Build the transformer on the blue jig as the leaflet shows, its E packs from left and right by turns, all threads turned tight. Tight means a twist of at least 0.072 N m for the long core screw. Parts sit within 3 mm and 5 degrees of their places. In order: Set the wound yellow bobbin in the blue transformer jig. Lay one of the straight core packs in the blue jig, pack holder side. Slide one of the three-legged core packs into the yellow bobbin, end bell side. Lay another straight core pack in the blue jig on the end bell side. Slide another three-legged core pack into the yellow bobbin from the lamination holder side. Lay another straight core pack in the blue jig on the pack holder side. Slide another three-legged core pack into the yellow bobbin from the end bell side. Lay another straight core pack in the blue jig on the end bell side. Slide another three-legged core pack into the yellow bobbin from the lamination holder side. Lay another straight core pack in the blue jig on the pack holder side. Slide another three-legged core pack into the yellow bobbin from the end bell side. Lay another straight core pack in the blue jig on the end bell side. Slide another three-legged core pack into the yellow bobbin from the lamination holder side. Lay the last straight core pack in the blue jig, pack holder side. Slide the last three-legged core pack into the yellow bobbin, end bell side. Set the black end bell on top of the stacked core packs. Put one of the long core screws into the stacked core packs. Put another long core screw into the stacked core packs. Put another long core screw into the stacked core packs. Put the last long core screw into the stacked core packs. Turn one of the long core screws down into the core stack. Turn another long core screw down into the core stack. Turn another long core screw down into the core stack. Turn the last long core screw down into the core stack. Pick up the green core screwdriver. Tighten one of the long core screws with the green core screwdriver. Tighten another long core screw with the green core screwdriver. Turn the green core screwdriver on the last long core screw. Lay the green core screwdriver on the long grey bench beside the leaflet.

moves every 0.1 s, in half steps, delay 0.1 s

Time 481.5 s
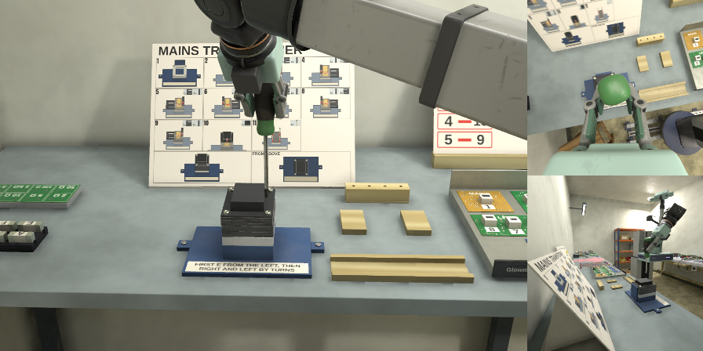C524 R500558446509579561599499486032e515518397

R498498501501388502500
R498500501501388502500
R498498501501388502500
R500498500501388502500
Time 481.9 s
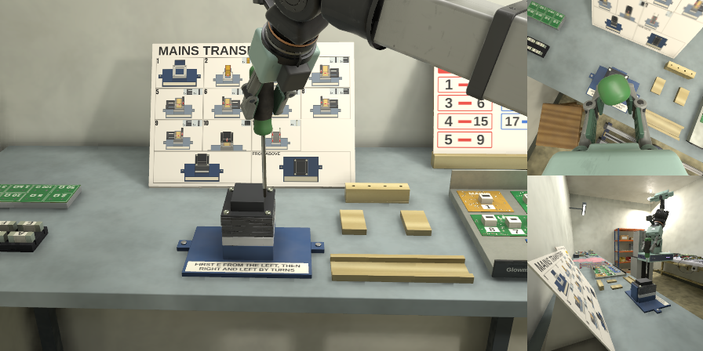C524 R500558446471579554588499547032e534519399

R502498499500388500500
R502498499501388502500
R502498499501388502500
R501500497501388502500
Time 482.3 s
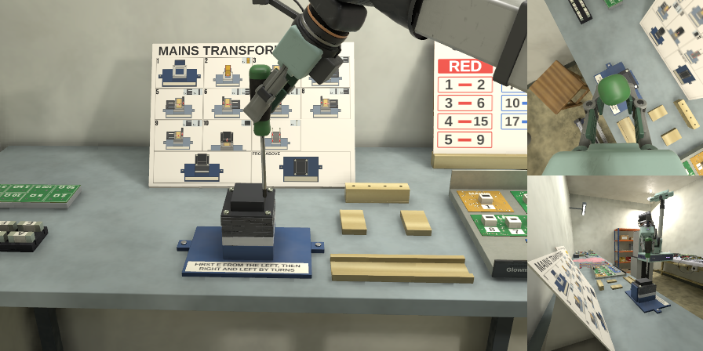C524 R500558446443579522536500593032e549518417

R503502496500388500500
R505508497500390500500
R506512499500394500500
R506516499500406500500
